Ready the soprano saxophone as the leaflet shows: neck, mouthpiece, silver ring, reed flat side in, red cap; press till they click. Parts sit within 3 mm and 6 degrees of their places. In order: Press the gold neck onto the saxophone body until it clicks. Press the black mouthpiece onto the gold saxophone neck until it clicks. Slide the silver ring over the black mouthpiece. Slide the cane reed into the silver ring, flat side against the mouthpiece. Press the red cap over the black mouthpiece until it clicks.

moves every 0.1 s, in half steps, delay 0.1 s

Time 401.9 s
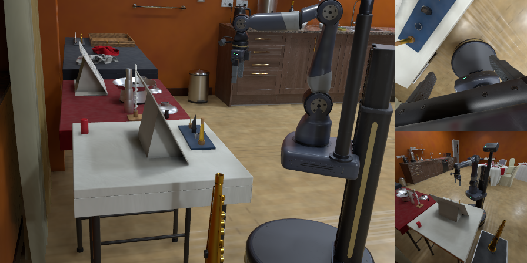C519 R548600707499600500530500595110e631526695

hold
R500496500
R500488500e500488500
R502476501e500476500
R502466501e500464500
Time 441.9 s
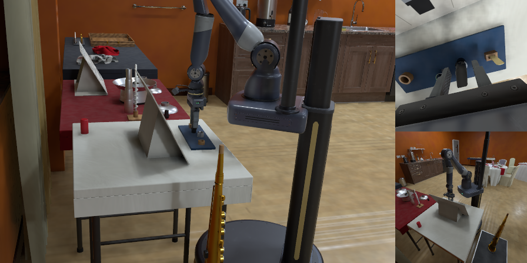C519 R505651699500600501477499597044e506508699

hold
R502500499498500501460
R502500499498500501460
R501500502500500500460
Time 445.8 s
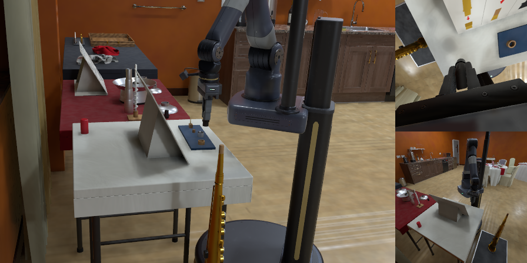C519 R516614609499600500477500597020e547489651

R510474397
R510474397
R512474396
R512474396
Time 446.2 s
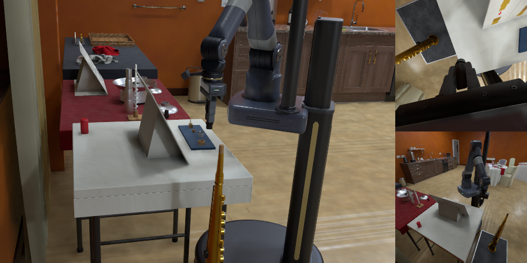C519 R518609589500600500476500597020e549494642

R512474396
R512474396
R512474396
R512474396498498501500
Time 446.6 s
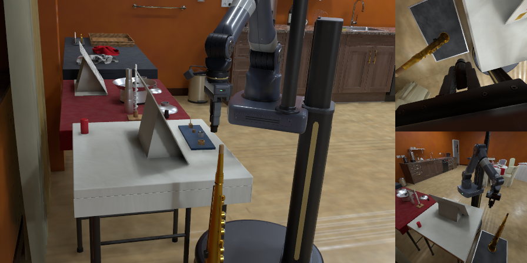C519 R520604565500600500476500597020e549502630

R512474396
R511476398
R510482409
R508488429
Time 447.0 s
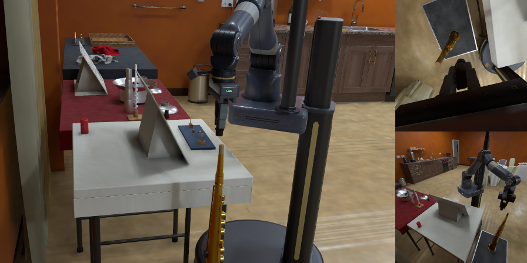C519 R523598543500600500475500597020e550515617

R505498455
R501506477
R500506492
hold
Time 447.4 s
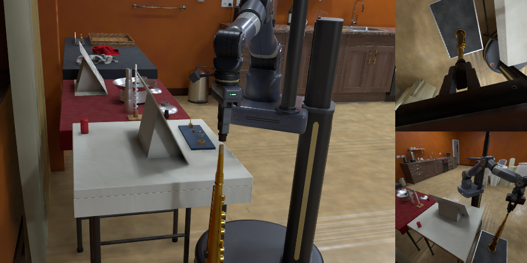C519 R524599534500600500475500597020e549522613

hold
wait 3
R499496504
hold
hold
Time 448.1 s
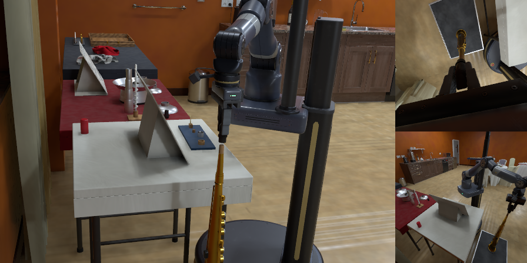C519 R524599534500600500475500597020e549521613

hold
R499504502
R499510504
R499516504498500501500
R501518504
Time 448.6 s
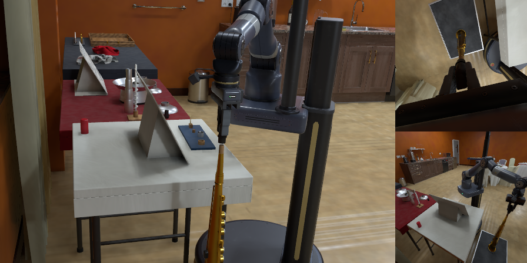C519 R524601534499600499475501597020e549521613

R501518504
R501518502
R499518502
R499520502
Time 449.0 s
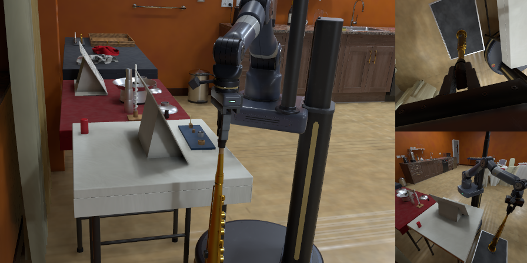C519 R524604534499600499475501597020e549522612

R501518502
R501524502
R499530502
R499534504
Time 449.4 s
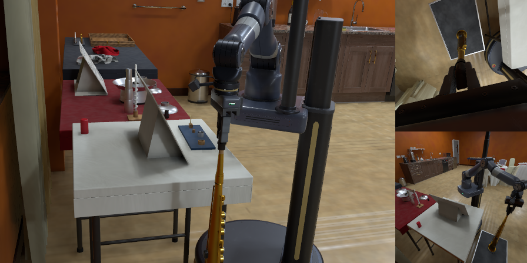C519 R524606534499600498475501597020e549523612

R501532504
R501538504
hold
hold
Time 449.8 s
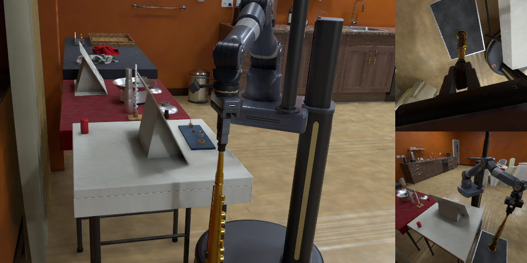C519 R524606534499600498475502597020e549523612

R499524502
R499512502
R499504502
R501500504500500500524
hold
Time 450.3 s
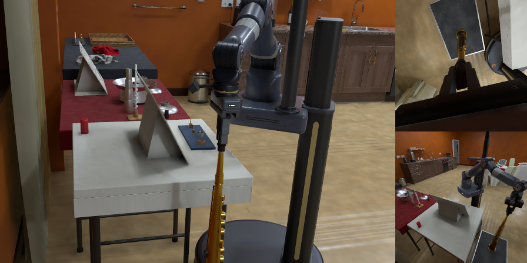C519 R524606534499600499475501597020e549523612

hold
hold
hold
R499498502
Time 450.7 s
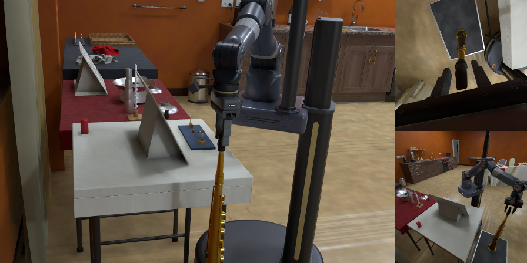C519 R524606534499600499475501597044e549523612

hold
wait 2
R501474502
R501448502
R501420504
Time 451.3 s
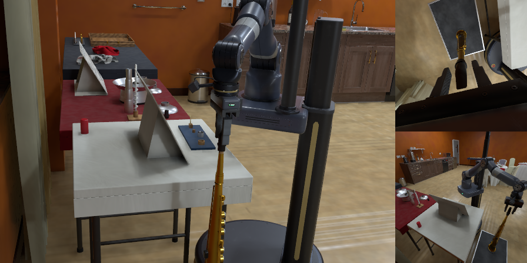C519 R523602534499600499475501597044e549521613

R500406508
R497410532
R494426562502500499505
R494464590
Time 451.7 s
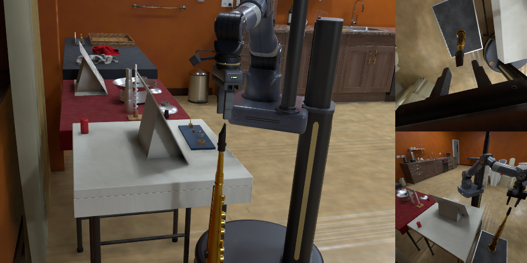C519 R523582541499600499475501597044e551510621

R494502604
R493526609
R493536607500502500500
R493542607
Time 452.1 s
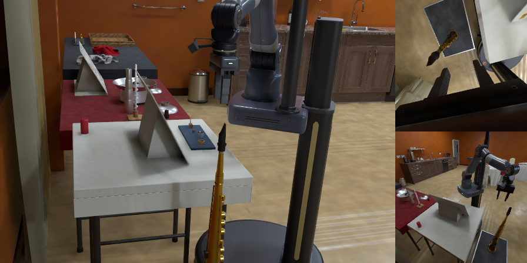C519 R521586563499600499475501597049e552496637

R492544605
R494546604
R494546604
R494546602
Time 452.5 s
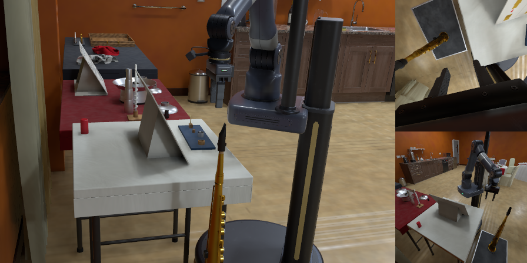C519 R520595583499600499476501597049e553489648

R494546602
R494546602502502499500
R494546602
R494546602
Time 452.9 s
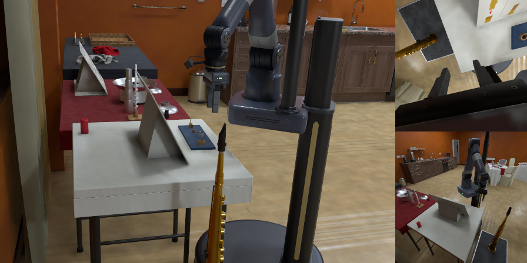C519 R518605605500600499476501597049e551486656

R494546602
R494544602
R493544600
R493546600
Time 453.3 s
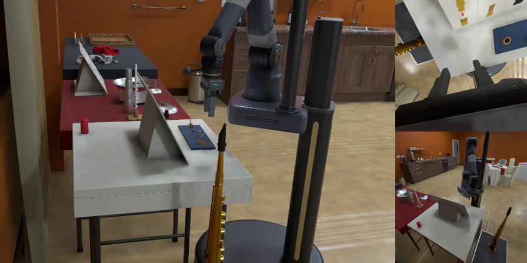C519 R517617630500600499476501597049e547486661

R494546602
R495544602501502502500
R495546602
R494546602
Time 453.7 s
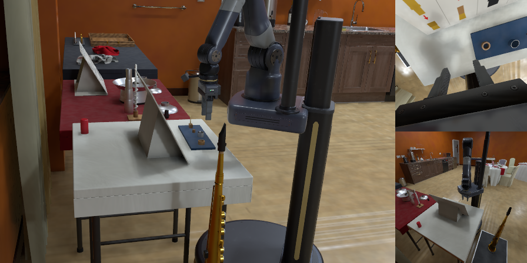C519 R515626649499600499477501597049e537488665

R493546600
R493546600
R493548600
R493548594
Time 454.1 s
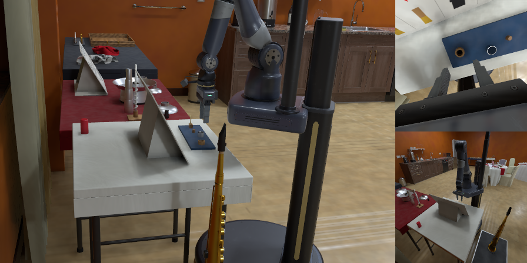C519 R514638674499600499477500597049e521495676

R493544580
R494540556500502500500
R497534532
R500520515
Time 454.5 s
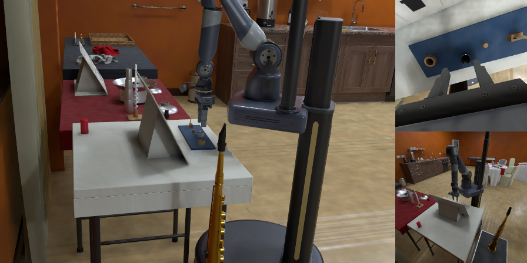C519 R513647687500600500478500598049e510504687

hold
hold
hold
hold
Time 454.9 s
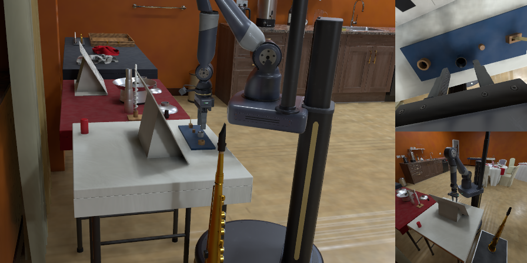C519 R513648687499600500478500598049e509505687

hold
R502500499
hold
hold
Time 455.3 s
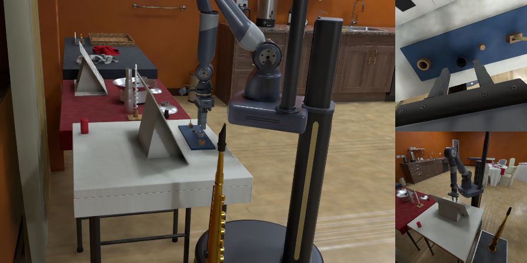C519 R513648687499600500478500598049e509505687

hold
R500516500
R500532500
R500538500
R500534500
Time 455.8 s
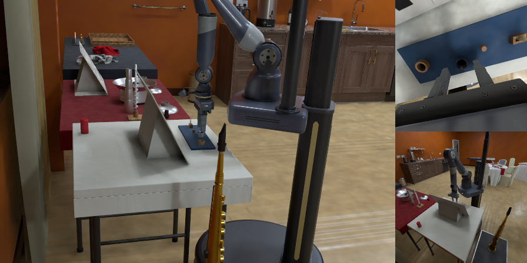C519 R513652687500600500478500598049e503511687

R500524500
R501514502
hold
hold
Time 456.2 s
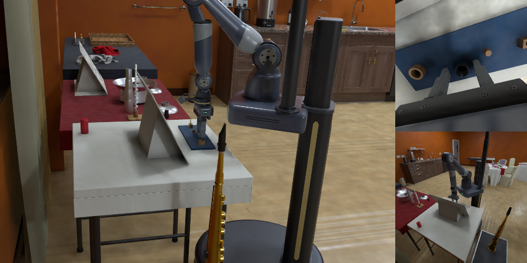C519 R513657687499600500478500598049e499515687

R502498499500500500460
R502498499500500500460
R502500501500500500460
R501500502500500500465
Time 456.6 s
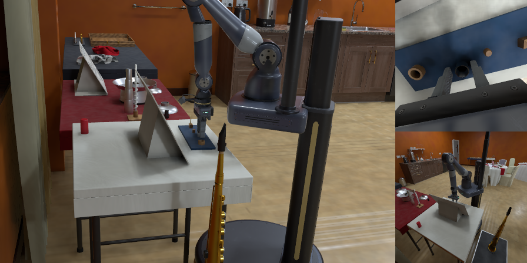C519 R513657687499600500478500598030e500515687

hold
hold
hold
hold
R502476499
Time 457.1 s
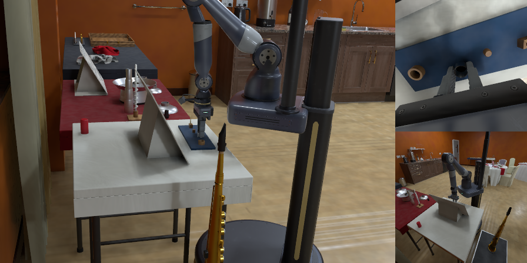C519 R512657687500600500478500598025e500515687

R503452491
R504454484
R503478489
R501496498500500500500
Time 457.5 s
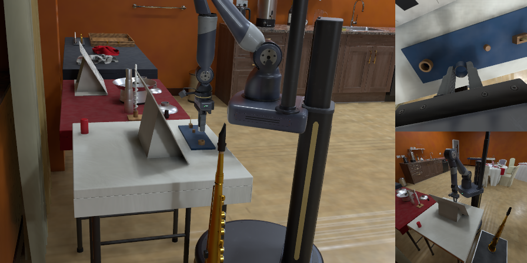C519 R513649684499600500478500598025e507506684

hold
hold
hold
R498478492
R494454481
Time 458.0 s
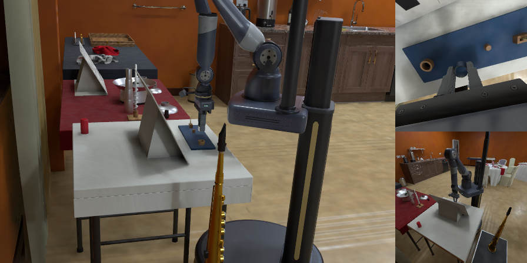C519 R513649684499600500478500598025e509505683

R493436462
R491428444500498500500
R496432426
R503442413
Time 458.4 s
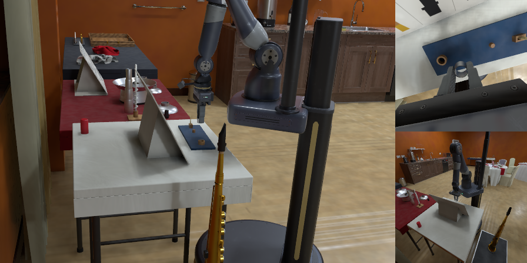C519 R511635674499600501477499597025e527492675

R507450406
R510458401
R511462398
R511462400
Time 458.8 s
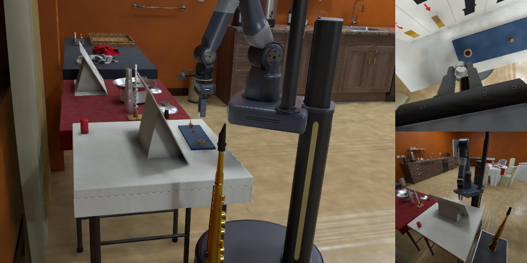C519 R512624653499600501477499597025e540487667

R511462398
R511464398498498499500
R511464398
R509464399
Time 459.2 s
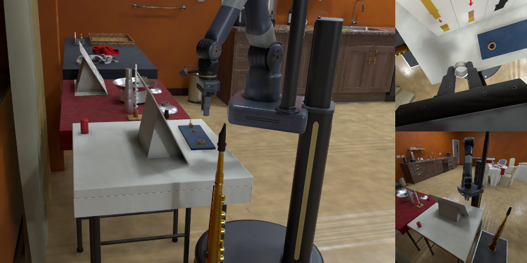C519 R515615628499600500476500597025e548486661

R509464399
R511464400
R511462398
R511462398
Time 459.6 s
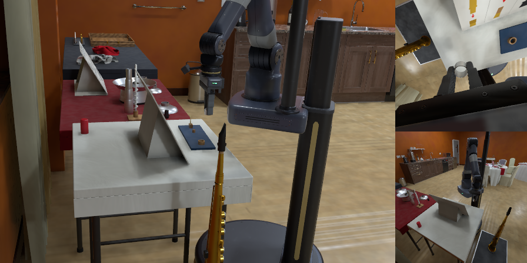C519 R517607605500600500476500597025e551487654

R511462398
R510462401
R510462401498498501500
R511462398
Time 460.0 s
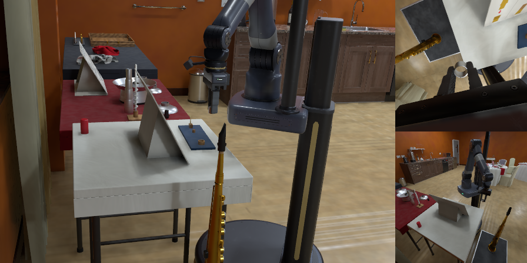C519 R519599586500600500476500597025e552491645

R511464400
R511464400
R510462401
R510462401
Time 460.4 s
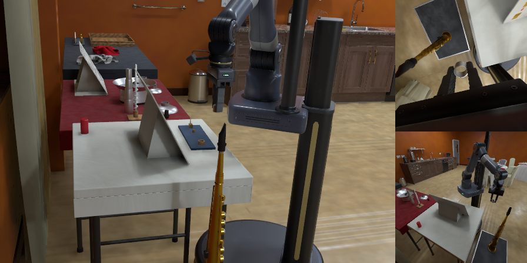C519 R522591563499600500476500597025e551499633

R511466398
R510472401
R509490414
R507508433498498501500
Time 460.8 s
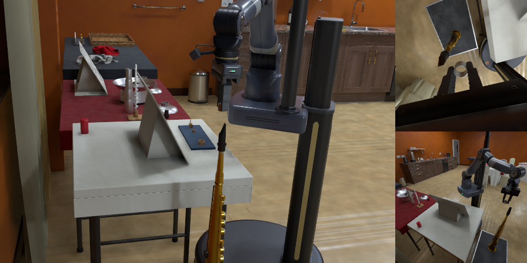C519 R524585539500600500476500597025e551513619

R503518463
R500520487
R500512500
hold
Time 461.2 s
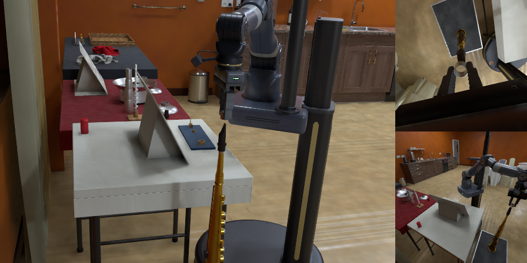C519 R525589534499600499475501597025e550518615

hold
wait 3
R499498504
hold
hold
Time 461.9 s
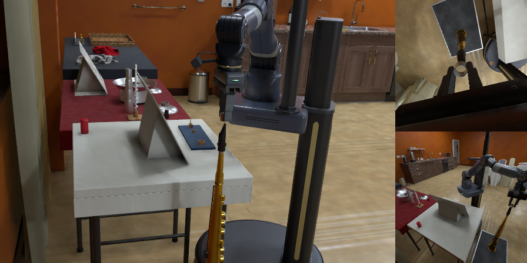C519 R524589534499600499475501597025e550518615

hold
R497510503
R495522504
R497534503
R499538502
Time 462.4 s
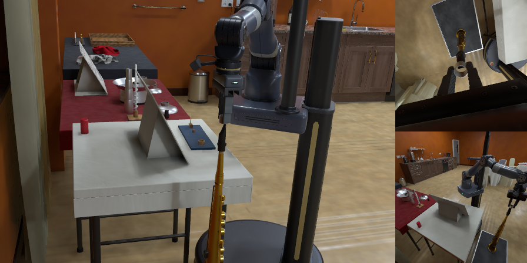C519 R524594534499600499475501597025e550519614

R499544502
R499544502
R501540502
R501532502
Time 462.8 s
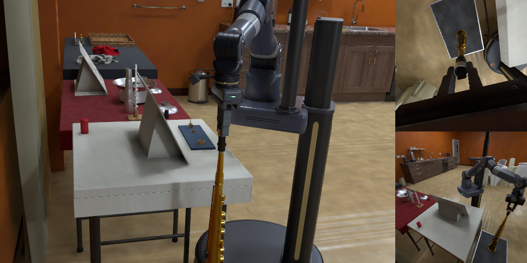C519 R524603534499600499475501597025e549522613

R501522502
R501514504
R499506504
hold
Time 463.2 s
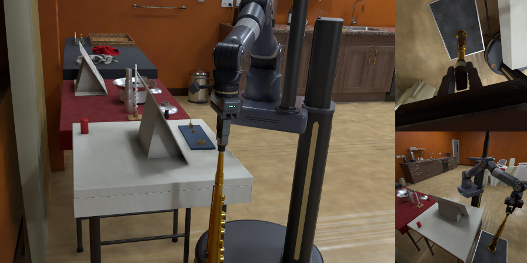C519 R524606534499600499475501597025e549523612

hold
R501502502
R501500502502500499524
hold
R499498504
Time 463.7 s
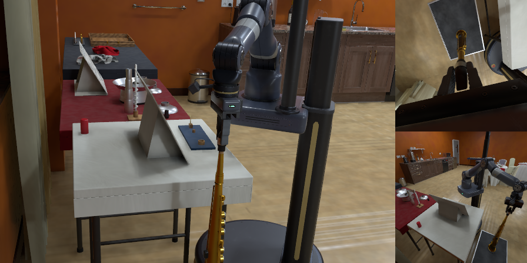C519 R524606534500600500475500597036e549523612

hold
hold
hold
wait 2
R501476502
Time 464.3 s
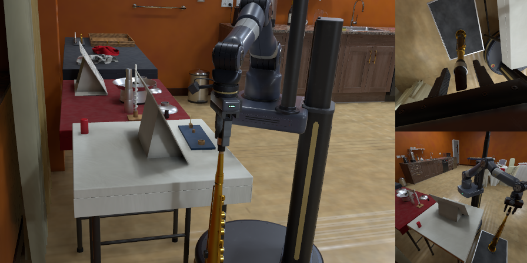C519 R524606534500600500475500597049e549523612

R501448502
R501422502498490499500
R499410509499482498500
R496422541500478500500
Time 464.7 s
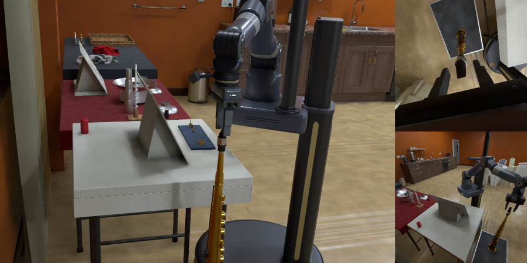C519 R524594534500600499470501595049e550518615

R491446574500478500467
R488480598500478500500
R488510604502478499500
R488526606502478499500
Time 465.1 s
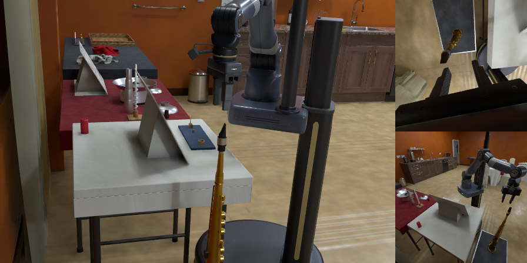C519 R522585551500600499455501589035e551502629

R488530606500476500500
R486530607500478500500
R488530606502478499500
R488530606502478499500
